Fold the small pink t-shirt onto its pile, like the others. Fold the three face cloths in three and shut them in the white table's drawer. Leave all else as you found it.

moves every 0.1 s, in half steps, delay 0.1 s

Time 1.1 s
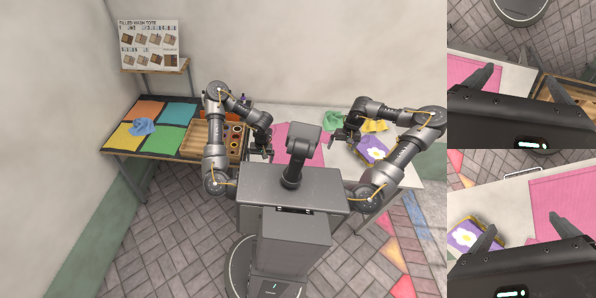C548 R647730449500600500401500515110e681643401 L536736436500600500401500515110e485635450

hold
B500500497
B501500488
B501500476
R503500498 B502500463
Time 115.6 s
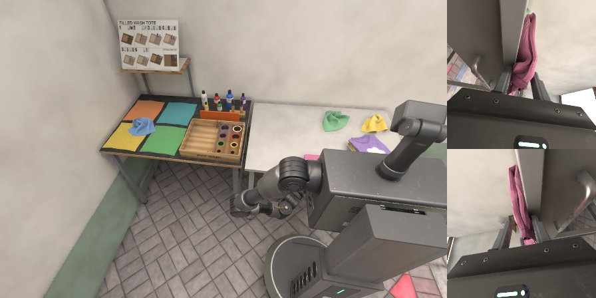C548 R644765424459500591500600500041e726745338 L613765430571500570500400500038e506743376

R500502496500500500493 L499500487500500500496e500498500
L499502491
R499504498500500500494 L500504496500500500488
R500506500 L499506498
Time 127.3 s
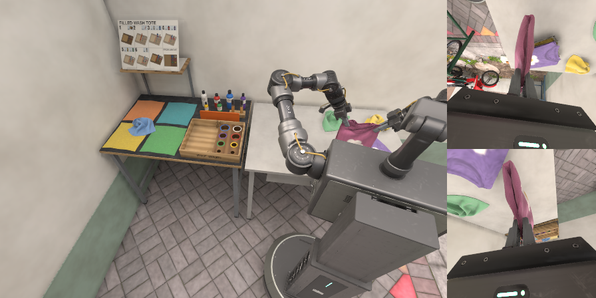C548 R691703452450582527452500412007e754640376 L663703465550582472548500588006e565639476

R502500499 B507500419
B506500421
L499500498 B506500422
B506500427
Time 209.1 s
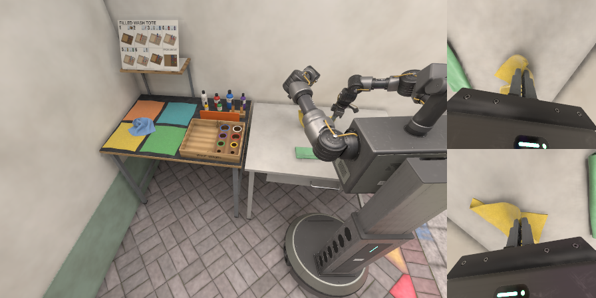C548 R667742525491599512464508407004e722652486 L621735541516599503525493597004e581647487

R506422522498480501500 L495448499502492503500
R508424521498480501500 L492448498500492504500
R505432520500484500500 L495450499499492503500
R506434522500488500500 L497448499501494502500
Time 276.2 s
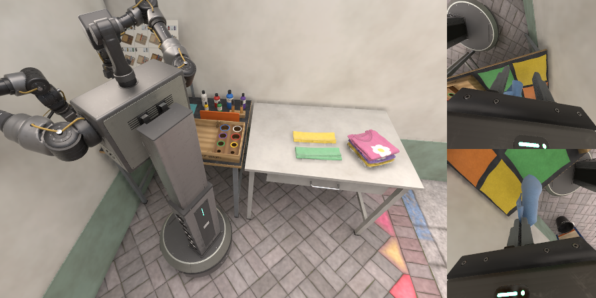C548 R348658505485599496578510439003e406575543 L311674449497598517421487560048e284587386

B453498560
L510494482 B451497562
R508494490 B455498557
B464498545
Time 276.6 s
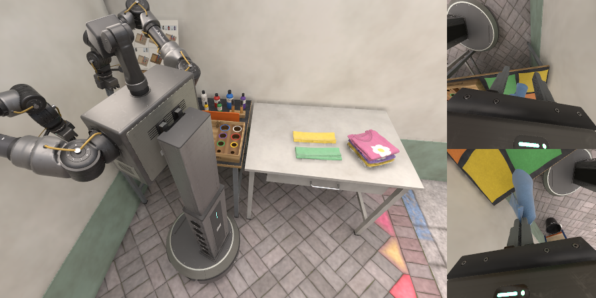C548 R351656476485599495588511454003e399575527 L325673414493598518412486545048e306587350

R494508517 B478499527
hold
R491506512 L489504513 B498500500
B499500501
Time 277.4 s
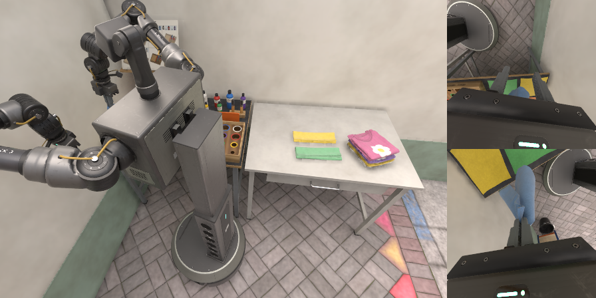C548 R352657469485599494590511459003e398575522 L330673406492598517409486539048e316587340

B494500508
R498502504 B493500509
B492500510
B491500511
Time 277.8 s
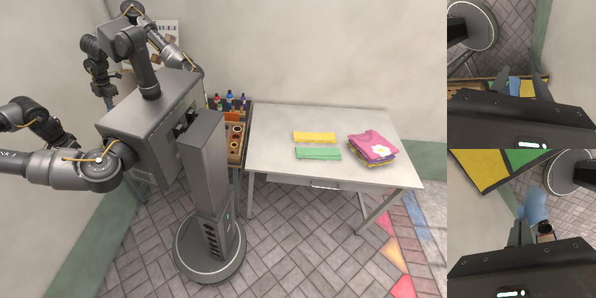C548 R352658466486599493591511461003e397575519 L332674402492598516408487537048e320587335

B491500512
B491500512
B490500513
B489500513
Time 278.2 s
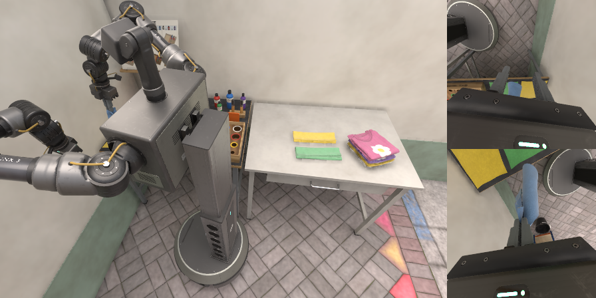C548 R354657461486599493593511464003e397575516 L335673396492598516407487534048e326587329

B489500514
B489500514
B489500514
B489500514
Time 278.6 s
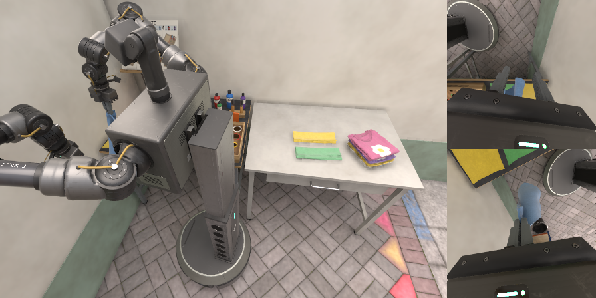C548 R356657455486599492594511468003e396575512 L340673390491598516405487530048e333587323

B489500514
B489500515
B489500514
B489500514
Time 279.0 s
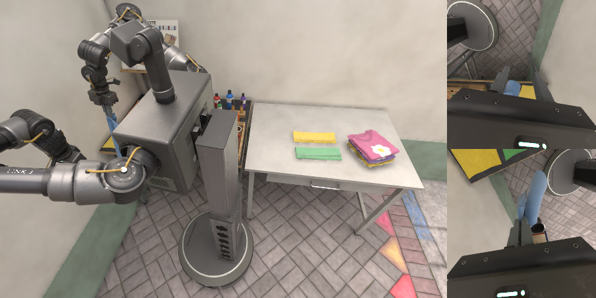C548 R357658450486599492595511472003e396575508 L344673384490598515404487526048e340587316

B490500513
B491500512
B491500512
B491500511
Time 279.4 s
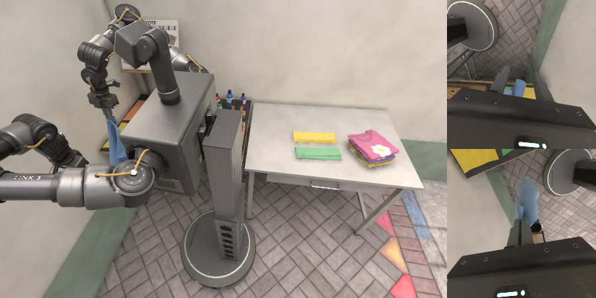C548 R359657444487599491596511476003e395575504 L349673378490598515403487522048e347587311

B492500510
B493500509
B494500508
B494500508
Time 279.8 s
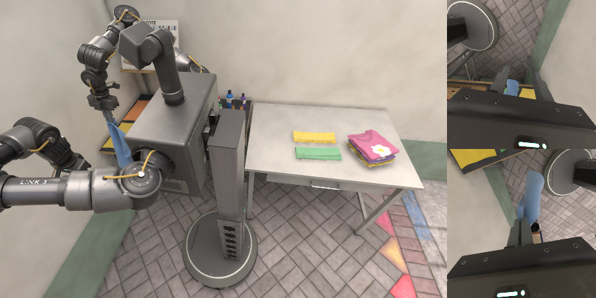C548 R361657441487599491597511478003e395575502 L352673374489598515403486520048e352587307

B495500506
B496500505
B497500503
B498500503
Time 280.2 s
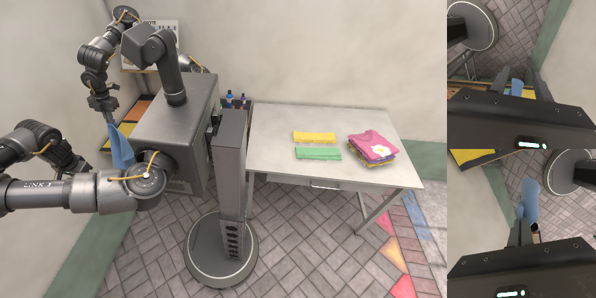C548 R362657439487599491597511480003e395575500 L354673372489598515403487518048e355587305

hold
hold
hold
hold
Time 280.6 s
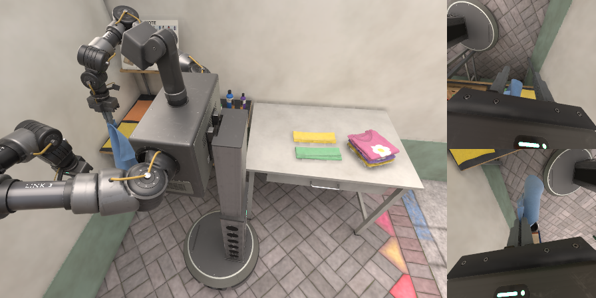C548 R362657438487599491597511480003e395575500 L354673372489598514403487518048e356587304

hold
hold
hold
hold
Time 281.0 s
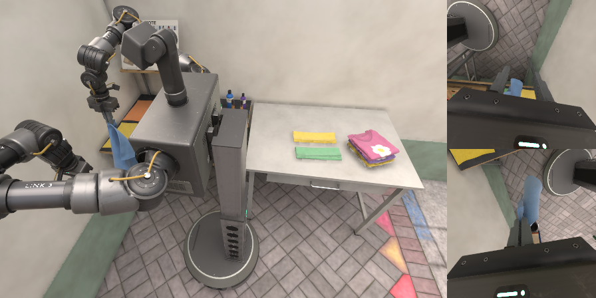C548 R362657438487599491597511480003e395575500 L354673372489598514403487518048e356587304

hold
hold
hold
hold
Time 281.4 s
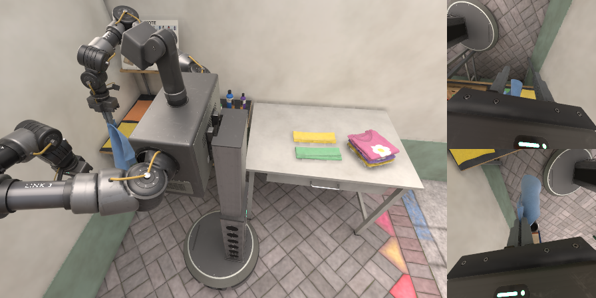C548 R362657439487599491597511480003e395575500 L354673372489598514403487518048e356587304

hold
hold
hold
hold
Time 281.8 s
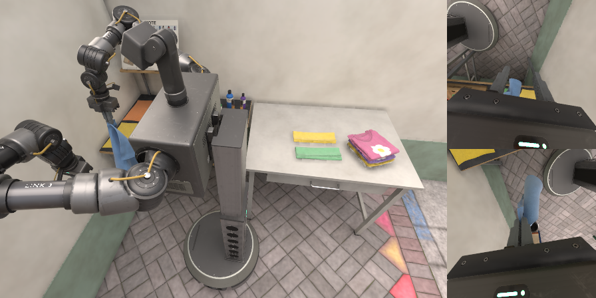C548 R362657439487599491597511480003e395575500 L354673372489598514403487518048e356587304

hold
hold
hold
hold
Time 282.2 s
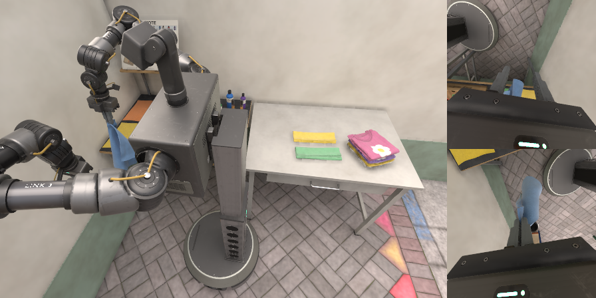C548 R362657439487599491597511480003e395575500 L354673372489598514403487518048e356587304

hold
hold
hold
hold
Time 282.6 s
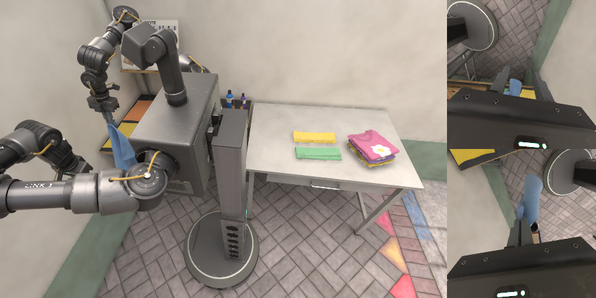C548 R362657439487599491597511480003e395575500 L354673372489598514403487518048e356587304

hold
hold
hold
hold
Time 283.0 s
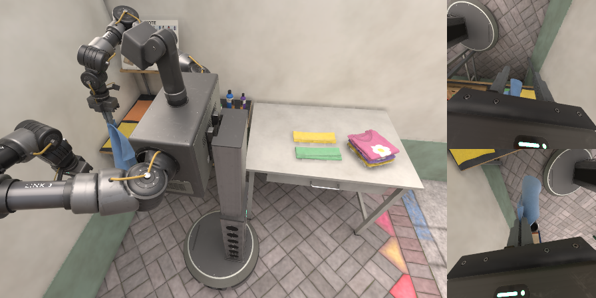C548 R362657439487599491597511480003e395575500 L354673372489598514403487518048e356587304

hold
hold
hold
hold
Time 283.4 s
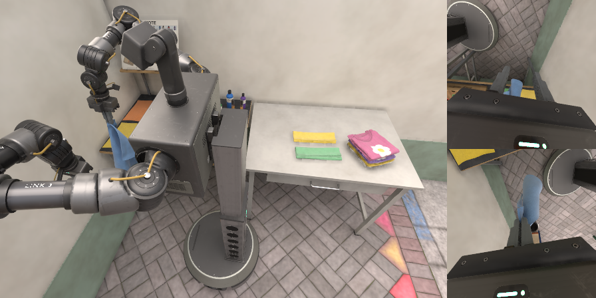C548 R362657439487599491597511480003e395575500 L354673372489598514403487518048e356587304

hold
hold
hold
hold
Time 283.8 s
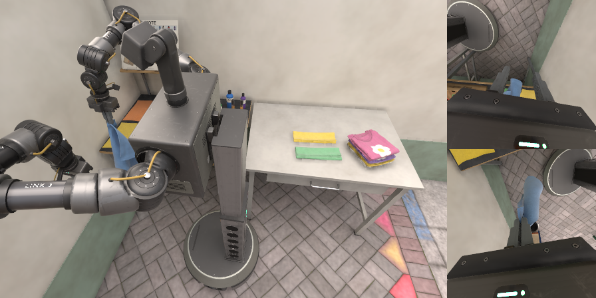C548 R362657439487599491597511480003e395575500 L354673372489598514403487518048e356587304

hold
hold
hold
hold
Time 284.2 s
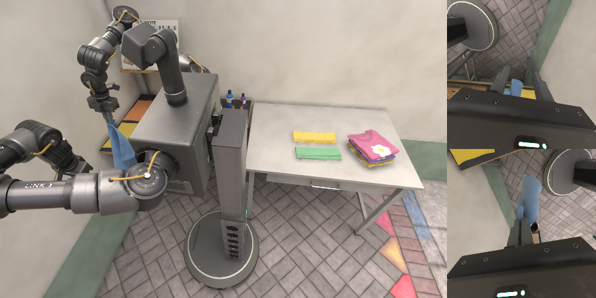C548 R362657439487599491597511480003e395575500 L354673372489598514403487518048e356587304

hold
hold
hold
hold
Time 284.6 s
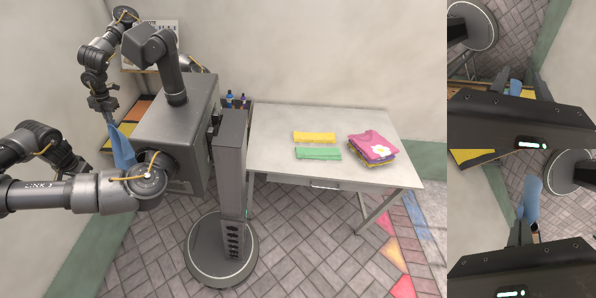C548 R362657439487599491597511480003e395575500 L354673372489598514403487518048e356587304

hold
hold
hold
hold
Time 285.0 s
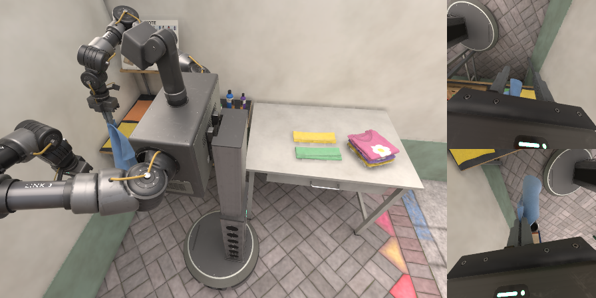C548 R362657439487599491597511480003e395575500 L354673372489598514403487518048e356587304

hold
hold
hold
hold
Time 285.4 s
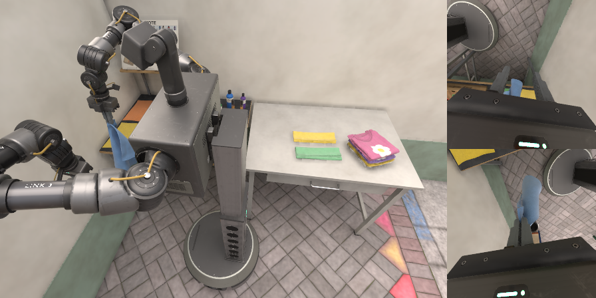C548 R362657439487599491597511480003e395575500 L354673372489598514403487518048e356587304

hold
B500500499
hold
hold
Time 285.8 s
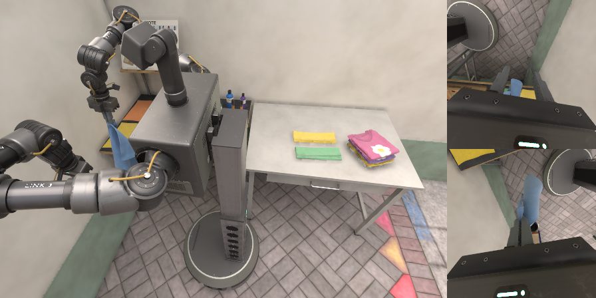C548 R362657439487599491597511480003e395575500 L354673372489598514403487518048e356587304

hold
hold
hold
hold
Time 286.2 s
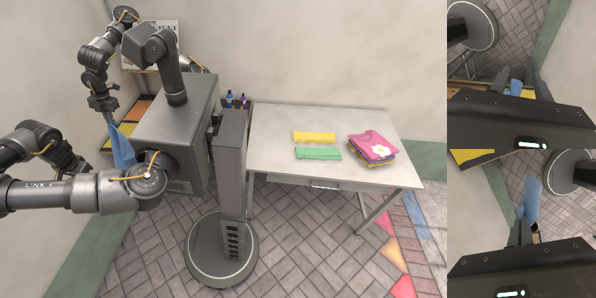C548 R362657439487599491597511480003e395575500 L354673372489598514403487518048e356587305

hold
hold
hold
hold
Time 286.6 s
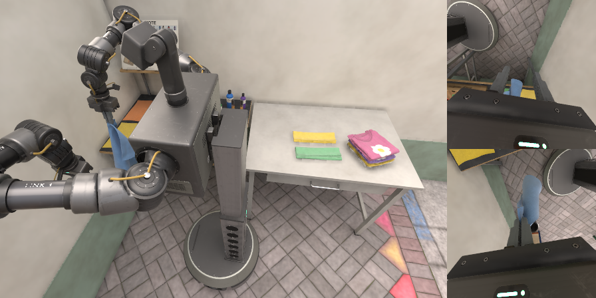C548 R362657439487599491597511480003e395575500 L354673372489598514403487518048e356587305

hold
hold
hold
hold
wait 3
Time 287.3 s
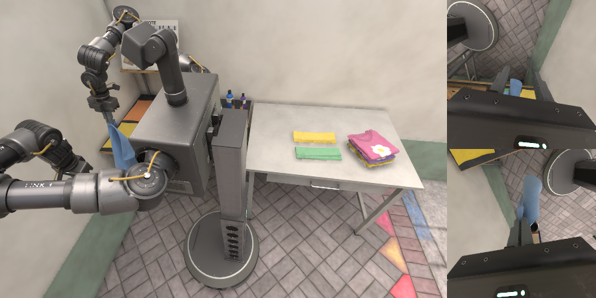C548 R362657439487599491597511480003e395575500 L354673372489598514403487518048e356587305

hold
hold
hold
hold
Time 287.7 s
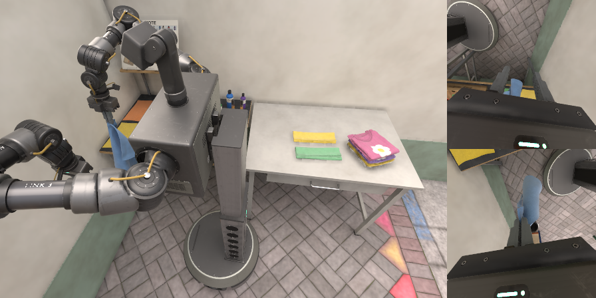C548 R362657439487599491597511480003e395575500 L354673372489598514403487518048e356587305

B503500500
B513500500
B528500500
B542500500
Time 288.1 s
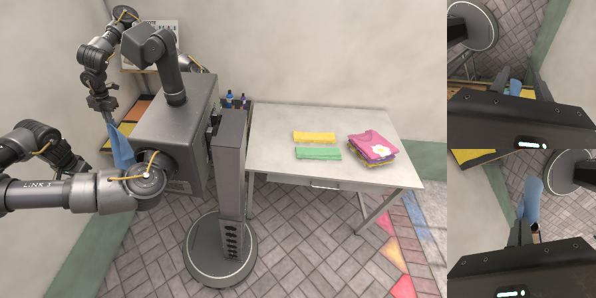C548 R359656439486599491597512480003e390575501 L351672373488598515403486518048e350587306

B549500500
B549500500
B540500500
B527500500
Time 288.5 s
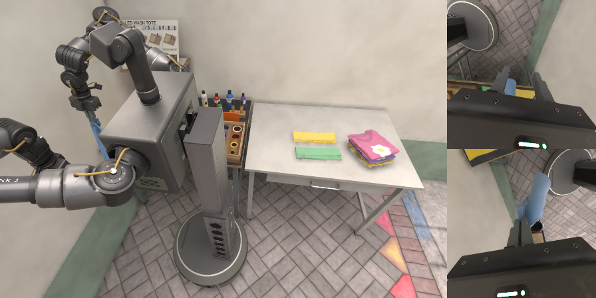C548 R335658444488599490597510480003e371575505 L327674377490598514402487518048e331587309

B511500498
B502500487
B499500470
B499500452
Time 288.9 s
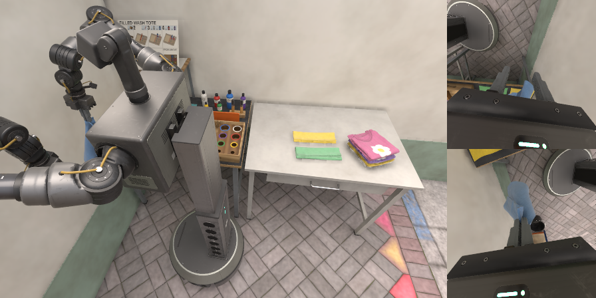C548 R337657447487599492597511476003e373575508 L327673381490598515403486522048e325586314

R499502510 L496500509 B499500441
L484508512 B500500435
B501500438
B501500445
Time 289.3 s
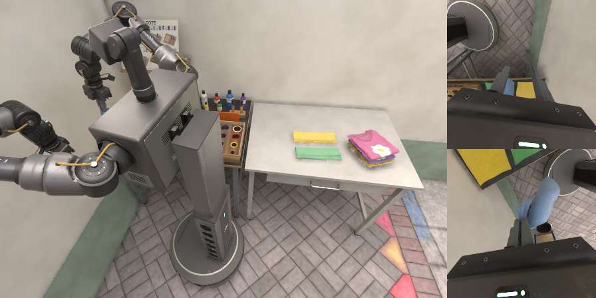C548 R347658468486599493591510460003e394575519 L325674404493598516409487539048e313587337

R509494492501502502500 B500500460
B499500478
R502496492
L494502494
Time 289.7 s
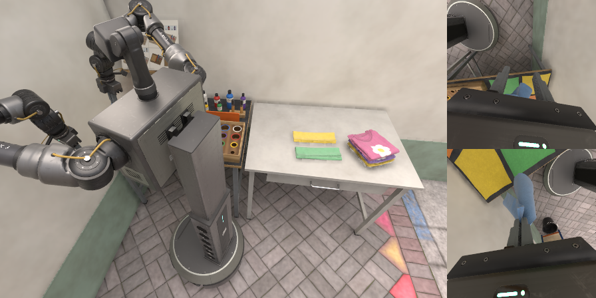C548 R356657474484599495587512452003e404575523 L329673413493598517412486546048e309587348

hold
hold
hold
hold
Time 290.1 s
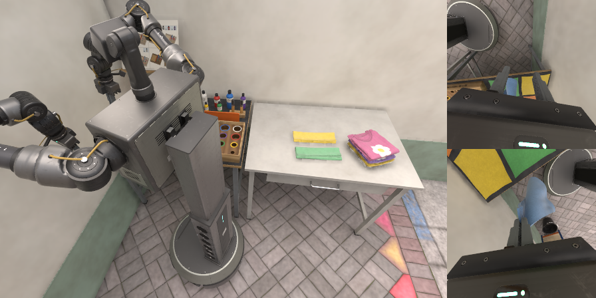C548 R354658473485599495587511452003e404575522 L327674412494598517412487545048e309587347

hold
hold
hold
hold
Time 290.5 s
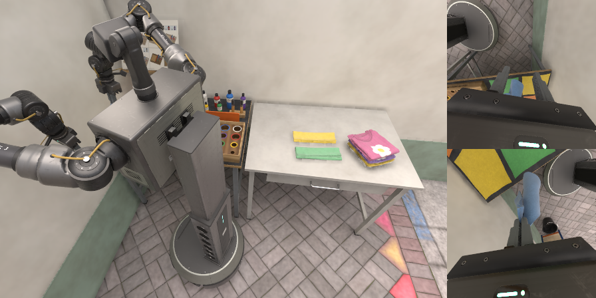C548 R354657473485599495587511452003e404575522 L327673412494598517412487545048e309587347

hold
hold
B497500500
B492500500
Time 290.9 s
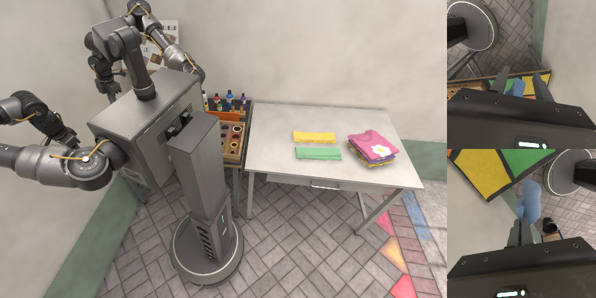C548 R355657473485599495587511452003e404575522 L328673412494598517412487545048e309587347

B485500500
B478500500
B470500500
B464500500
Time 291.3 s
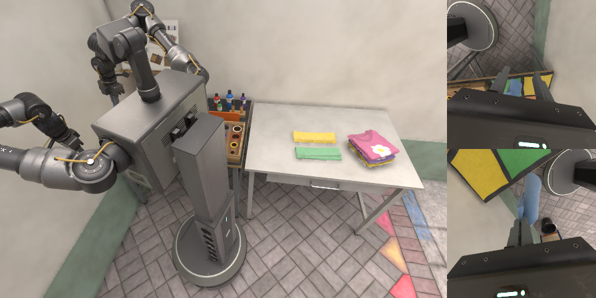C548 R362658469485599495587511452003e412575518 L335674408494598517412487545048e317587343

B457500500
B452500500
B446500500
B442500500
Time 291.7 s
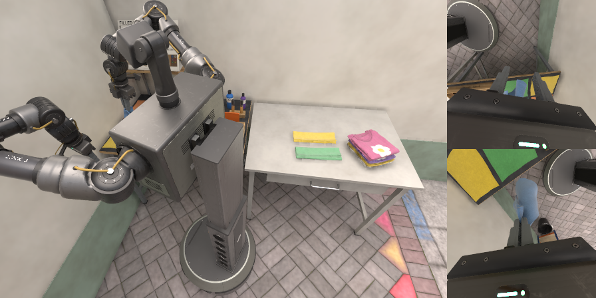C548 R379658460485599495587511452003e429575509 L353674399494598517412487545048e335587333

B438500500
B433500500
B432500500
B428500500
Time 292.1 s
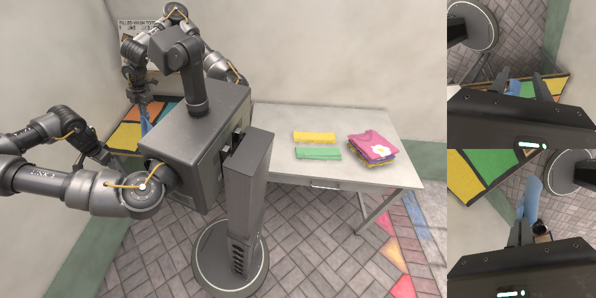C548 R404657447485599495587511452003e454575496 L377673386494598517412487545048e359587321

B425500500
B425500500
B425500500
B427500500
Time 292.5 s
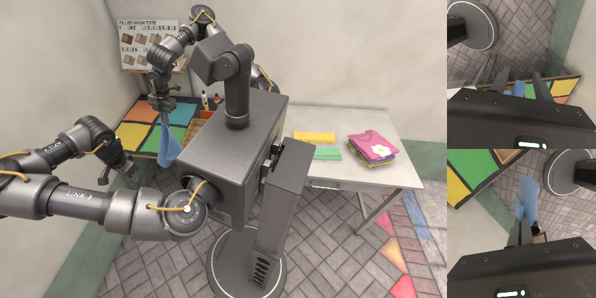C548 R432657432485599495587511452003e482575481 L405673371494598517412486545048e387587306

B427500500
B429500499
B430500499
B435500500
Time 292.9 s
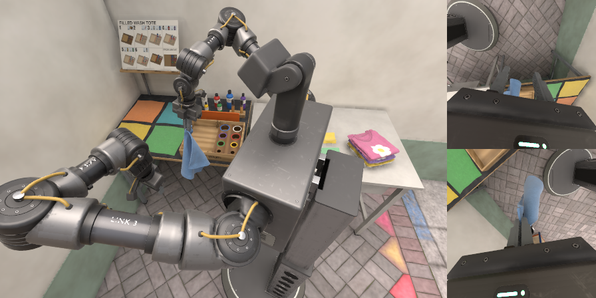C548 R459657418485599495587511452003e509575467 L432673357494598517412487546048e414587292

B437500500
B442500500
B446500500
B453500500
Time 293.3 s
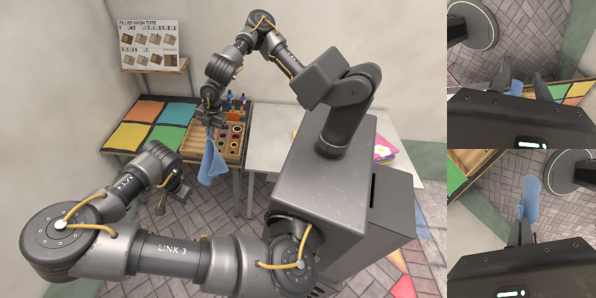C548 R482657406484599495587511452003e531575456 L455673345494598517412486546048e436587280

B459500500
B464500500
B471500500
B478500500
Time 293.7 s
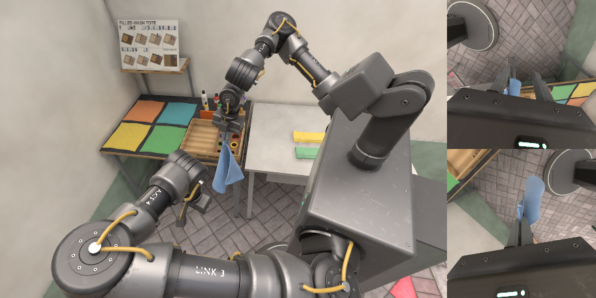C548 R495657399484599495587511452003e544575448 L468673338494598517412486545048e450587273

B484500500
B491500500
B497500498
B501500491
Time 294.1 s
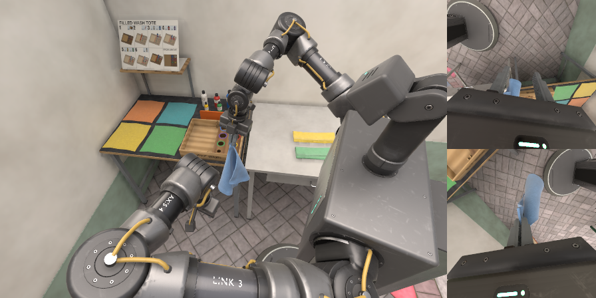C548 R500657397484599495587511452003e549575446 L472673336494598517412486546048e454587271

B501500480
B501500468
L505498504 B500500458
R507498503 B500500448
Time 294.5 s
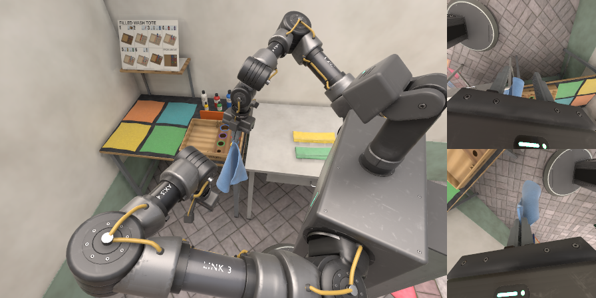C548 R505657405485599496583511445003e559575449 L473674346495598518416487553048e450587283

B500500440
R504500502 L501500502 B500500433
B500500427
B500500424
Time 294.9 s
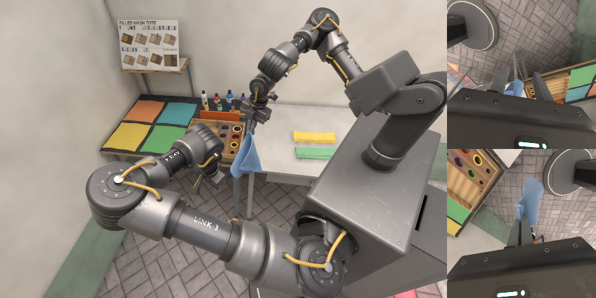C548 R524658419484599499571511430003e586575453 L481674368499598518428487568048e446587310

B500500420
L503498501 B500500419
B500500417
B500500420
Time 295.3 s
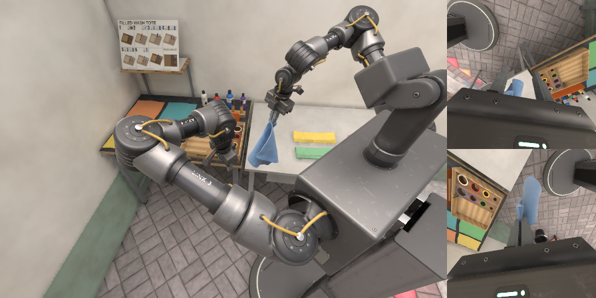C548 R550657431484599503552511416003e618575450 L496673392503598518446487583048e448587344

R500498500500502500500 B500500422
B500500427
B500500433
B500500442
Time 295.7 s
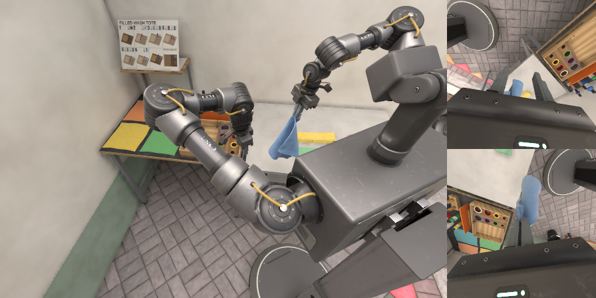C548 R576657437485599506532511406003e646575440 L515673410507598517465487593048e457587374

B500500449
L498500497 B500500459
R496500498 B500500468
B500500479
